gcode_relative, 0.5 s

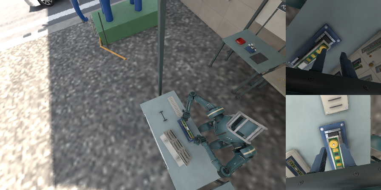R 341 -316 133, 0 0 -100, -100 -1 0, 34. L 350 -45 157, 4 -10 -99, 81 58 -3, 34. Base. Camera 813 -80 1743, -7 -45 -89, -92 37 -12

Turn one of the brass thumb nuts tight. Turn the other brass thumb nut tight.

T2 G91 G1 X-7.7 Y-32.9 Z-22.8 A5.3 B1.9 C4.6 S33.8
